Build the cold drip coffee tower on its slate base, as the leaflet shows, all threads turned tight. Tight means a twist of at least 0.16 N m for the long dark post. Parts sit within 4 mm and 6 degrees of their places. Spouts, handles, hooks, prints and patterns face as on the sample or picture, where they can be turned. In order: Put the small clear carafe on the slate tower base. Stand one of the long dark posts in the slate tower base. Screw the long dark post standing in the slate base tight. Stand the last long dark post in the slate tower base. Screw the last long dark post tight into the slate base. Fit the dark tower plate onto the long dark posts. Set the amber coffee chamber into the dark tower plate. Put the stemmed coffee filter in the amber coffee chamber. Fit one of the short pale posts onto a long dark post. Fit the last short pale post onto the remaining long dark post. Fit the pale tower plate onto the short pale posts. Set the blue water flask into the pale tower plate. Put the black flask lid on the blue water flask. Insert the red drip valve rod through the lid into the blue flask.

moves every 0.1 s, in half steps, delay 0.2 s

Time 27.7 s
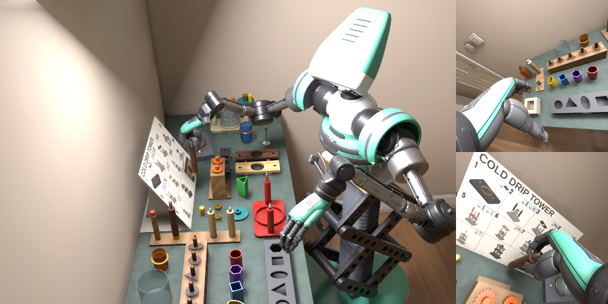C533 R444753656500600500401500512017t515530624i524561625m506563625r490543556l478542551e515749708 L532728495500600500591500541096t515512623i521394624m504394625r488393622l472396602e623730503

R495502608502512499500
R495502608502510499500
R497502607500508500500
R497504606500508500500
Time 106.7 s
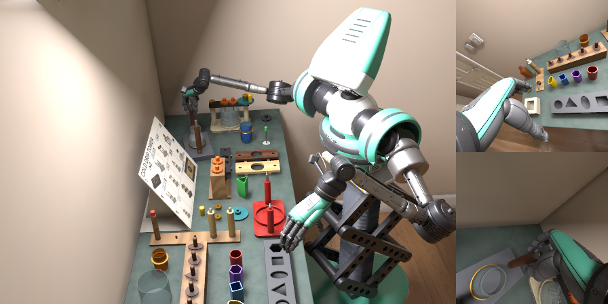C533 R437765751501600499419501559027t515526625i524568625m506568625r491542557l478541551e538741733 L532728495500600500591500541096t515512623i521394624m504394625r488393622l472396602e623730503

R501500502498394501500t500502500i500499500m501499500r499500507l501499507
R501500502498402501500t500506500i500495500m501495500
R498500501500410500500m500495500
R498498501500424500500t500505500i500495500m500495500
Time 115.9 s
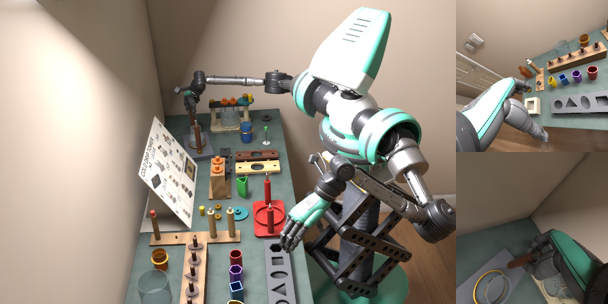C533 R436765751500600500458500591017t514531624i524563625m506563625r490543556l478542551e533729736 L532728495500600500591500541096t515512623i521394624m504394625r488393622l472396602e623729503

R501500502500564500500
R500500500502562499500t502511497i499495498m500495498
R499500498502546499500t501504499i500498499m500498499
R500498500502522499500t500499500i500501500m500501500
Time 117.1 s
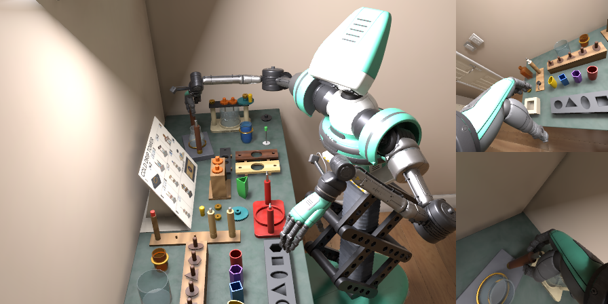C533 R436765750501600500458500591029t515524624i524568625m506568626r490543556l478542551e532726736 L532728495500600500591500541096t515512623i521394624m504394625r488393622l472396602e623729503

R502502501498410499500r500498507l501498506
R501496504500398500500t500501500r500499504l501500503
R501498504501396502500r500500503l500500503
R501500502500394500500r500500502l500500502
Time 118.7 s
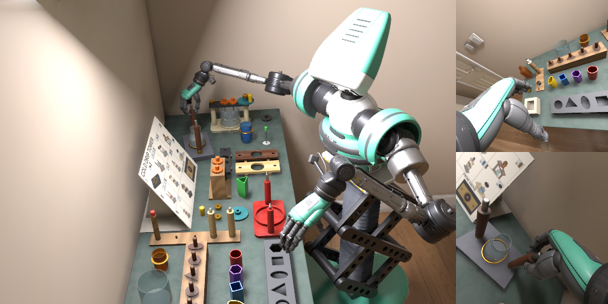C533 R436765751501600500405501468018t515530624i523563625m507564625r490540562l479539557e535730736 L532728495500600500591500541096t515512623i521394624m504394625r488393622l472396602e623730503

R499500498500602500500t502516495i499494498m499491496r500500497l500500498
R499498498500602500500l500500498e493482504
R498498499500600500500r500501498l500501498
R498498499502598499500
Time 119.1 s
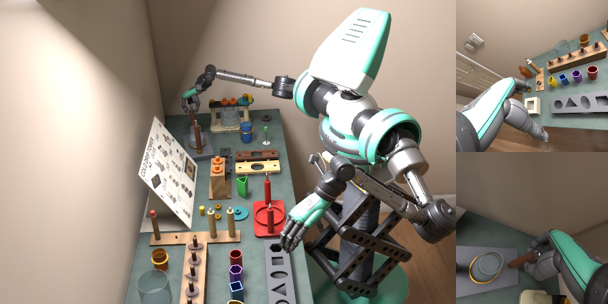C533 R437765751500600500408501540017t515531624i524563625m506563625r490540559l479540553e542736737 L532728495500600500591500541096t515512623i521394624m504394625r488393622l472396602e623730503

R499498498502582499500e458436498
R500498500500562500500r499501499l500501499e463414501
R501498502500550500500
R504496505500550500500
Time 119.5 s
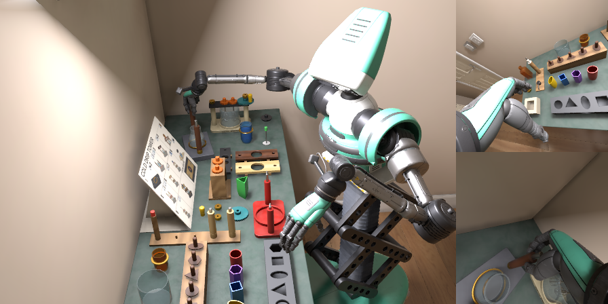C533 R436766751500600500455500589017t514531624i523563625m506564625r490541557l478541552e533721738 L532728495500600500591500541096t515512623i521394624m504394625r488393622l472396602e623729503

R504496507500556500500t504513496r500501499
R498496501500564500500t501515496m500494498l500501500e425412431
R498496501500566500500t500514496i499495499m500495498
R498496499500550500500t500506498i500498499m500498499l501500500
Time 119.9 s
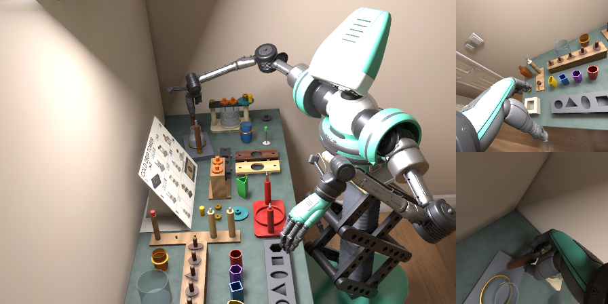C533 R436766751500600500494500600017t516530624i524563625m506561625r490542556l478542551e521695729 L532728494500600500591500541096t515512623i521394624m504394625r488393622l472396602e623729503

R499498498498526501500t501500500i500501500m500500499r500499500l500499500
R502498501498482501500t501499500i500502500m500501500
R503498503499436498500t501498500i500502500m500501500e568540571
R502500501499414498500t501498500i500503500m500502500
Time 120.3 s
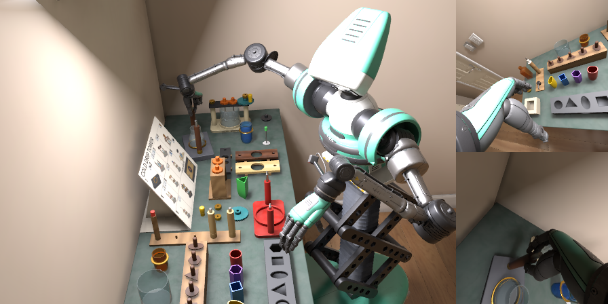C533 R436765751500600500511500599021t516528624i524564625m505563625r490541556l478541551e516693724 L532728495500600500591500541096t515512623i521394624m504394625r488393622l472396602e623729503

R499502496498412501500t500498500m500503500e589648571
R497504490498414501500i500501500m500502500
R501502502500410500500m500502500r500500502l501500501
R501502502500400500500m500502500e558586505
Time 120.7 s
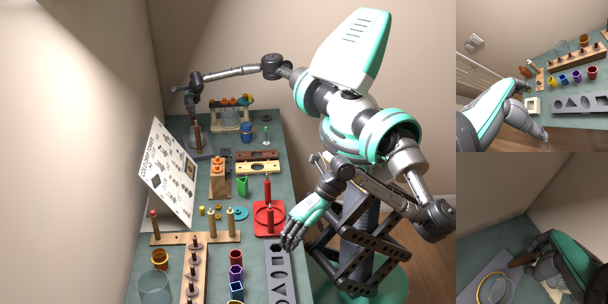C533 R436765750501600499450501587026t516525624i524567625m505566625r490541556l478541551e534719738 L532727495500600500591500541096t515512623i521394624m504394625r488393622l472396602e623729503

R503500503501396502500
R503500503501396502500i500501501r500500502l501498502
R503500503500394500500t499500500i500502501l501498503
R501500504498396501500t499503500i500499500m501498500r500499508l500499507
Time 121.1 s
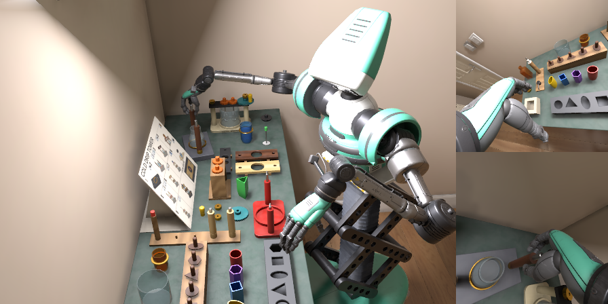C533 R436765751501600500404501529027t516525624i524567625m505568625r490541558l478541553e542732739 L532728495500600500591500541096t515512623i521394624m504394625r488393622l472396602e623729503

R499498502498412501500t499505500i500495500m501496500
R500500500500428500500m501496500l500500504
R502500499500434500500t500505500i500496500m500495500
R501498504500456500500t500503499i500500499m500499500
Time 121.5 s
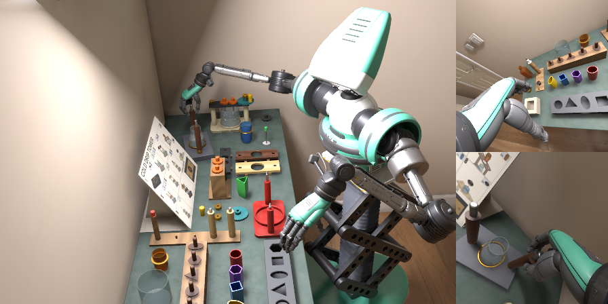C533 R436766751501600500407501464021t515528625i524564625m506565625r490540566l478539559e537728738 L532728495500600500591500541096t515512623i521394624m504394625r488393622l472396602e623729503

Rt500509497i499498499m500497498r500501498l500500498
R500498500501500502500t501515495i499494498m499494497r500500497l501500497
R502498499501508502500t501516495i499492498m499493497r500500497
R499500498500534500500i499492498r500500497l501501497
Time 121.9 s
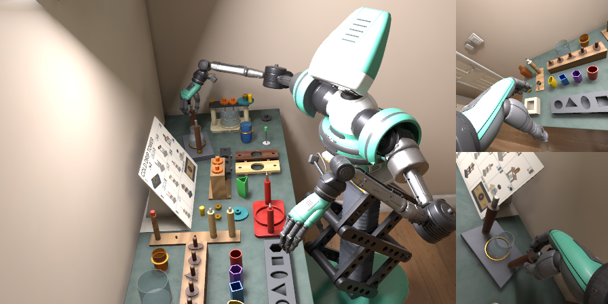C533 R436766751500600501415500447018t516530624i524563625m506564625r490540564l479539558e533723737 L532728495500600500591500541096t515512623i521394624m504394625r488393622l472396602e623729503

R499500498499566498500r500500497e539550505
R500498500500586500500r500500497l500500498
R500498500501596502500r500500497l500500498
R500498500502600501500
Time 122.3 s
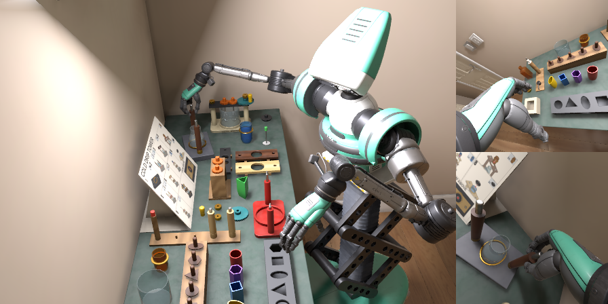C533 R437766751501600500401501486017t515531624i524562625m506563625r490540561l479540555e540732738 L532728495500600500591500541096t515512623i521394624m504394625r488393622l472396602e623729503

R499498498501600502500r500501497l500501498
R499498498500600500500
R498498499500602500500e465450500
R498498499500596500500m500492498r499501499l500501499e452418500
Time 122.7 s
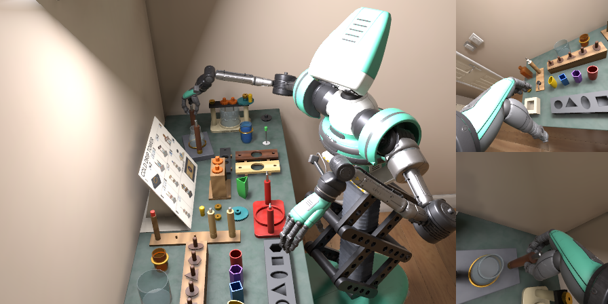C533 R436766751500600500417501556017t515531624i524563625m506564625r490541558l479541552e541732738 L532728495500600500591500541096t515512623i521394624m504394625r488393622l472396602e623729503

R499498498500584500500
R501496504500576500500e438356481
R504496507500578500500m500491496r500501499e423346452
R502494506502584499500
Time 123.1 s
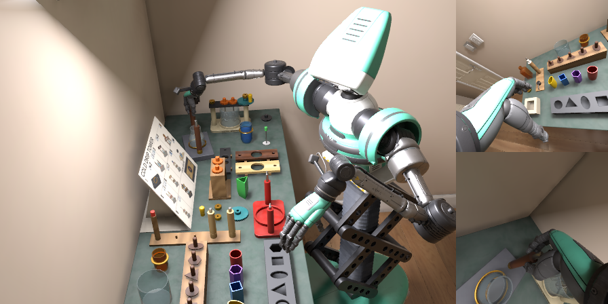C533 R436766751500600500466500594017t514531624i524562625m506564625r490542557l478542552e530710737 L532728495500600500591500541096t515512623i521394624m504394625r488393622l472396602e623729503

R499496498500574500500t500517495m500495497r500501499l500500499
R499496498500542500500
hold
hold
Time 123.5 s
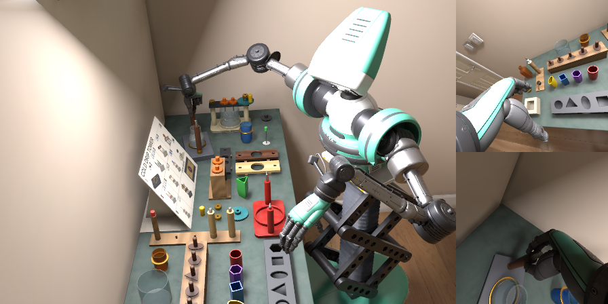C533 R436766751500600500513500599017t515531624i524562625m506563625r490543556l478542551e517695726 L531728495500600500591500541096t515512623i521394624m504394625r488393622l472396602e623729503

hold
R502496499500506500500t501509498i499495499m500496499
R502494501t500501500i500499500m500499500
R505494503498472501500t500499500i500501500m500501500
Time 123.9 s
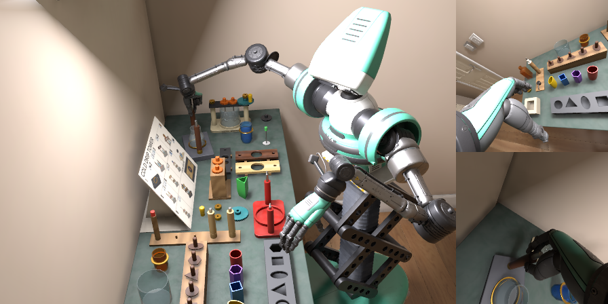C533 R436766751500600500516500599017t515531624i524562625m506564625r490543556l478542551e515695723 L532728495500600500591500541096t515512623i521394624m504394625r488393622l472396602e623729503

R505496503498432499500t500499500i500502500m500501500e575546575
R504500499498414501500t500499500i500503500m500503500
R501504496500412500500t500499500i500503500m500503500e586644562
R495504491500410500500t500499499
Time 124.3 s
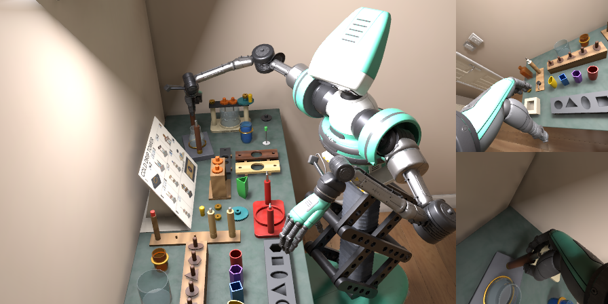C533 R437765751501600499486501599022t515528625i524564625m506565625r490543556l478542551e522698731 L532728495500600500591500541096t515512623i521394624m504394625r488393622l472396602e623729503

R500502500500404500500e562618512
R501500502501398502500i500501500r500500501
R503500503501396502500r500499502l500499501
R503500503499396502500i500501500m500501500
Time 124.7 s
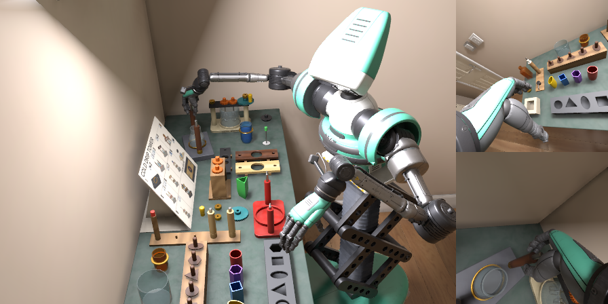C533 R436765751501600500420501560026t515526624i524567625m506567625r490543556l478542551e540729739 L532728495500600500591500541096t515512623i521394624m504394625r488393622l472396602e623729503

R501500502498394501500t500499501r500498506l500499504
R498500501500398500500t500502501i499496500m501497500r500498509l501498508
R498498501501414502500t500504500i499495500m501496500
R500498500498430501500t500505500i500495500m500495500
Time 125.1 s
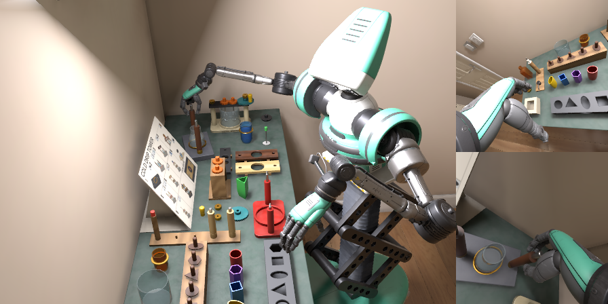C533 R437766751501600500400501497027t515525624i524568625m506568625r490541561l478540554e542732739 L532728495500600500591500541096t515512623i521394624m504394625r488393622l472396602e623729503

R502498499498438501500t500501500i500499500m499500500
R501496502501460502500t500507498i500497499m500498499r500501499l501500500e472458496
Rt500513496i499495498m500495498r500500497l501501498
R501498502500498500500t501517495i499493497m500493497
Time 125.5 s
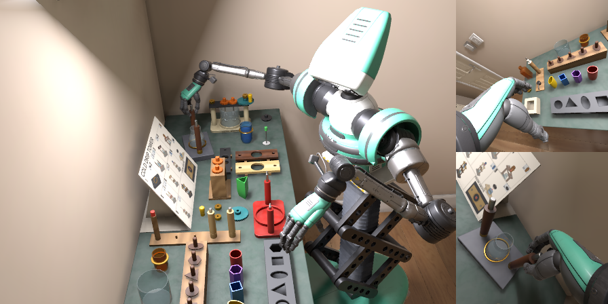C533 R437765751500600500414500449021t515528625i524563626m506565625r490540566l478539559e534725737 L532728495500600500591500541096t515512623i521394624m504394625r488393622l472396602e623729503

Ri499493497r500500497l501500497
Ri499491497m500492497r500500497l500500498
Rt501516495r500500497l500500498
R500498500500504500500t501518495i498491498m499491497r500500497l500500498
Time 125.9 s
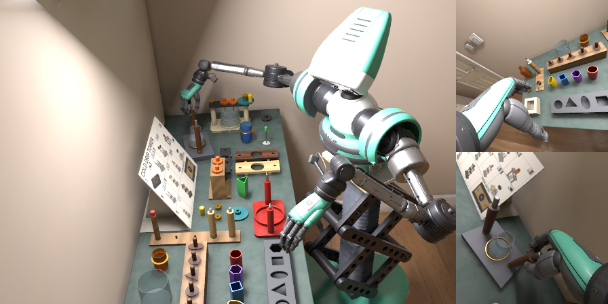C533 R437765751500600500416500446018t516531624i524563625m506564625r490540563l479539556e532722737 L532728495500600500591500541096t515512623i521394624m504394625r488393622l472396602e623729503

R499500498500508500500t501518494r500500497l501501498
R499500498500524500500l500501498
R498500499502540499500m500492497r500501497l500501498
R498500501502548501500
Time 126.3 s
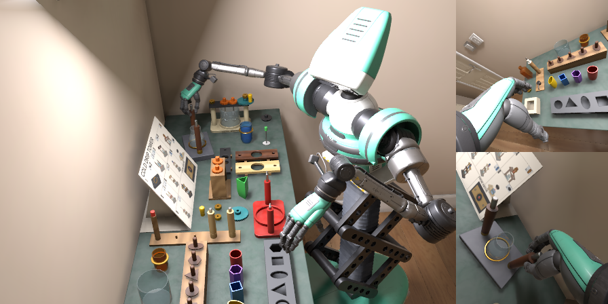C533 R437765751500600500411500454017t516530624i524562625m505563625r490540559l479540553e534724738 L532728495500600500591500541096t515512623i521394624m504394625r488393622l472396602e623729503

R500500500501550502500
R500500500500552500500t501519494r500501499l500501499
R498500501500550500500
R500500500500550500500
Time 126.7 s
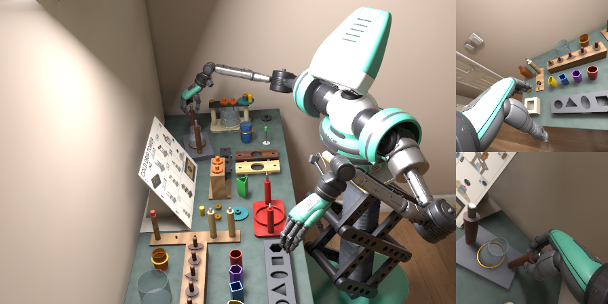C533 R436765751500600500401500489017t515530624i524562625m506563625r490541557l478541552e541730739 L532728495500600500591500541096t515512623i521394624m504394625r488393622l472396602e623729503

R500500500500550500500r499501499
R500500500500550500500
R500500500500550500500
R500500500500550500500e495486504
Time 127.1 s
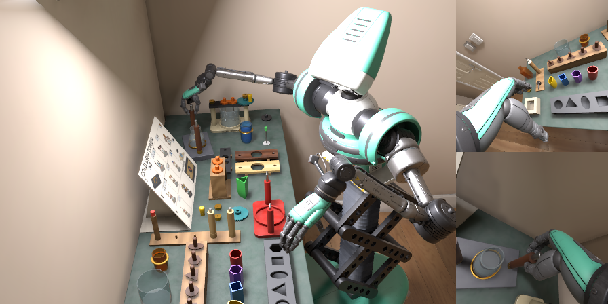C533 R436765751500600500403500525017t515531624i524562625m506563625r490542556l478542551e543732739 L532728495500600500591500541096t515512623i521394624m504394625r488393622l472396602e623729503

R500500500500550500500
R500498500500550500500
R501498502500548500500
R501498502502538499500t507518494m500489495r500501500
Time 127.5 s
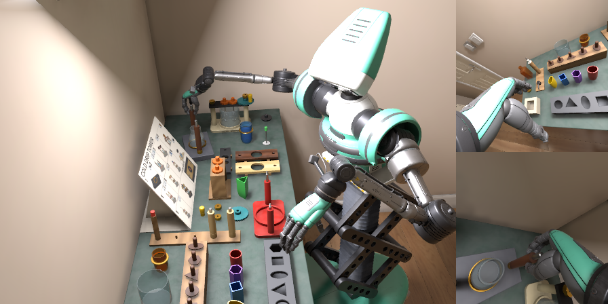C533 R436766750500600500419500558017t511531624i524561625m506565625r490542556l478542551e541729740 L532728495500600500591500541096t515512623i521394624m504394625r488393622l472396602e623729503

R501498504502526499500
R502498499500498500500t509518494
R502498499
hold
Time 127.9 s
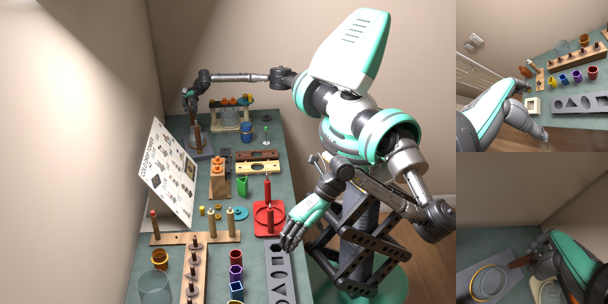C533 R436766750500600501429500571016t511531624i524561625m507565625r490543556l478542551e539726739 L532728495500600500591500541096t515512623i521394624m504394625r488393622l472396602e623729503

hold
Rt509518494
Rt508516495m499490496
Rt504507498i499497499m499495498
Rt499500500i500501500m501500500
R501498502500502500500t499499500m500501500
Rt499499500i500502500m500502500
R502500499t500498500i500502500m500502500
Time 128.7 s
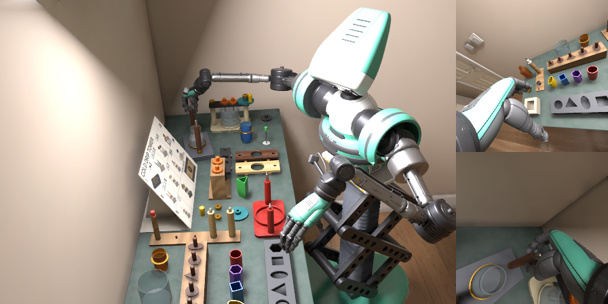C533 R436765751500600500427500569019t512530624i524562625m507566625r490543556l478542551e539727739 L532728495500600500591500541096t515512623i521394624m504394625r488393622l472396602e623729503

Rt500497500i500504500m500504500
Rm500502500
hold
Rt501499500i500502500r500499504l500500502
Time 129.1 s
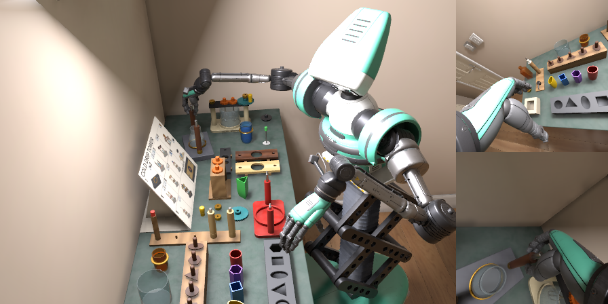C533 R436765751500600500428500569025t512527624i524566625m507569625r490543556l478542551e539727739 L532728495500600500591500541096t515512623i521394624m504394625r488393622l472396602e623729503

Rt502499500l501498505
R500500500500492500500r500497504l500499503
R501498502500480500500t502501500i499499500m500499500r500498507l501498506
R501498502498482501500t501507500i499493500m500493500
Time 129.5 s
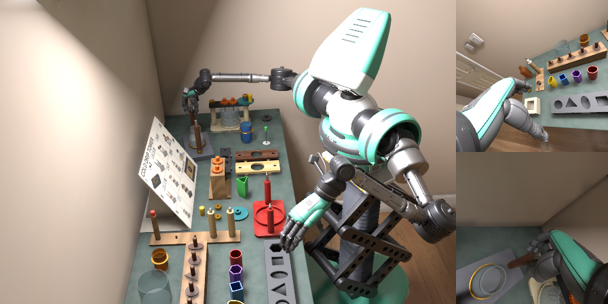C533 R436766751500600500426500568028t514526624i524568625m507569625r490541560l478540555e540727739 L532728495500600500591500541096t515512623i521394624m504394625r488393622l472396602e623729503

Rt501511500i500489500m500488500
R500500500500498500500t501505499i500497499m499497499r500501501
Rt502516494i499494497m499493496r500501498l500500498
Rt504529487i497489494m499487492r500500497
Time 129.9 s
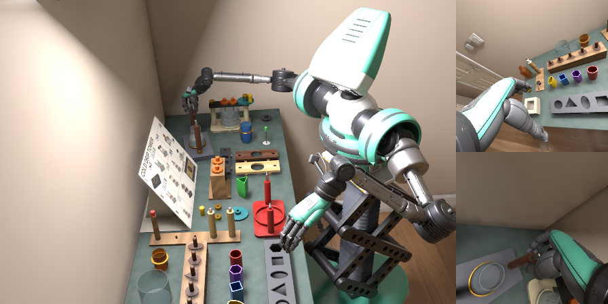C533 R436765751500600500421500561019t515530625i524562626m507564627r490540566l479539559e541729739 L532728495500600500591500541096t515512623i521394624m504394625r488393622l472396602e623729503

Rt504533485i497485494m499484492r500500497l501500497
Ri497485495m499483493r500500497l501501497
Rr500500497
Rr500500497l500500498
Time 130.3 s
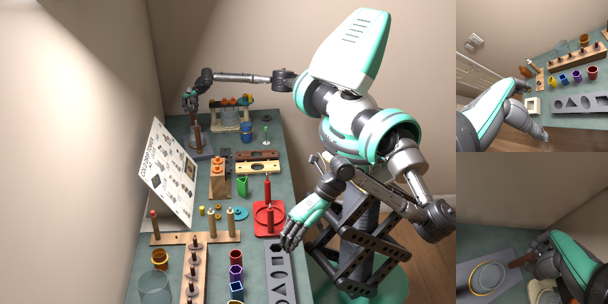C533 R436766751500600500421500561016t515532623i523562624m505564625r490540562l479539556e541729739 L532728495500600500591500541096t515512623i521394624m504394625r488393622l472396602e623729503

Ri498484494r500500497l500500498
hold
Ri498485494r500501497l500501498
hold
hold
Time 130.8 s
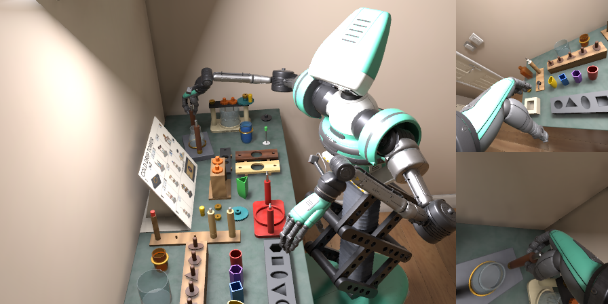C533 R436766751500600500421500561015t514532623i524562625m505564625r490540559l479540553e541729739 L532728495500600500591500541096t515512623i521394624m504394625r488393622l472396602e623729503

R501498502500510500500r500501499l500501499
R501498502500518500500
R501498502500522500500
R501498502500522500500r500501499
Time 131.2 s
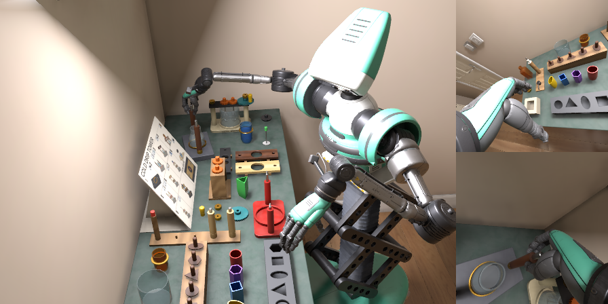C533 R436766751500600500423500563015t514532623i524562625m505564625r490541557l478541552e540728739 L532728495500600500591500541096t515512623i521394624m504394625r488393622l472396602e623729503

R501498504500516500500
hold
hold
R503498503500512500500
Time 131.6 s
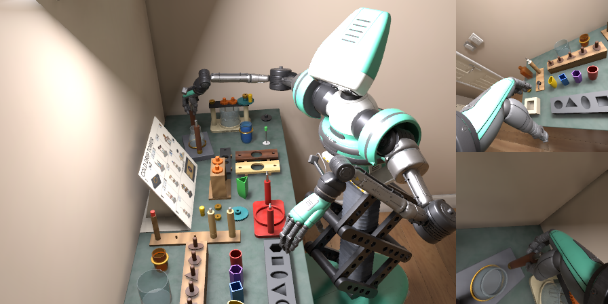C533 R436766750500600500432500573015t512532623i524561624m505564625r490542556l478541551e538726739 L532728495500600500591500541096t515512623i521394624m504394625r488393622l472396602e623729503

R503498503500520500500
hold
R504498505499506498500t509532485m500482491r499501500
hold
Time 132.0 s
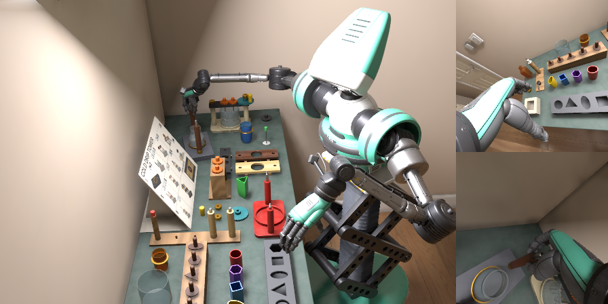C533 R436766750500600500437500578015t511532623i524561624m505564625r490542556l478541551e537725739 L532728495500600500591500541096t515512623i521394624m504394625r488393622l472396602e623729503

hold
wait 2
Rt510533485
hold
hold
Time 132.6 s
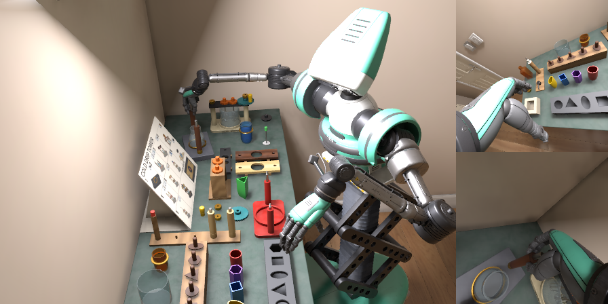C533 R436766750500600500438501579015t512532623i524561624m507565625r490543556l478541551e537724739 L532728495500600500591500541096t515512623i521394624m504394625r488393622l472396602e623729503

R503498503502510499500
R504498505502514501500
R504498505501510502500
R504498505500506500500t511533485
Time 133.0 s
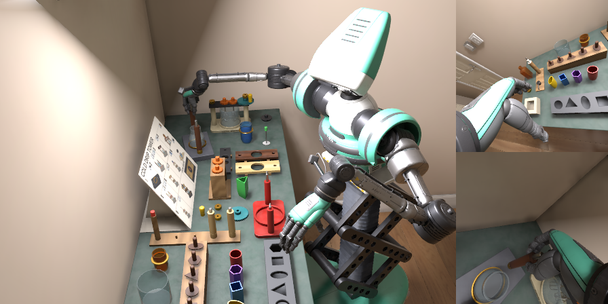C533 R436766750500600500441500581015t512532623i524561624m507564625r490543556l478541551e536723739 L532728495500600500591500541096t515512623i521394624m504394625r488393622l472396602e623729503

hold
hold
R502498501
R500498500t509526490i497489496m499486494
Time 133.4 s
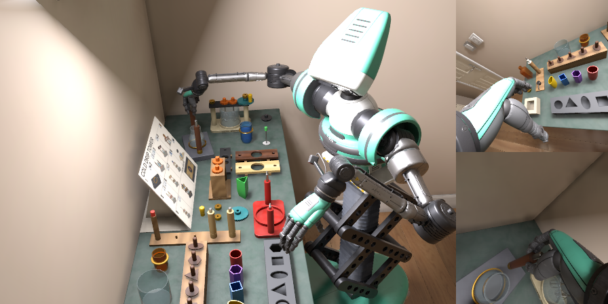C533 R436766751500600500443500582015t512532623i524561624m507564625r490543556l478541551e536723739 L532728495500600500591500541096t515512623i521394624m504394625r488393622l472396602e623729503

Rt503509498i499496499m500495498
Rt500499500i500501500m500501500
Rt500499500i500501500m500501500
Rt501499500i500502500m500501500
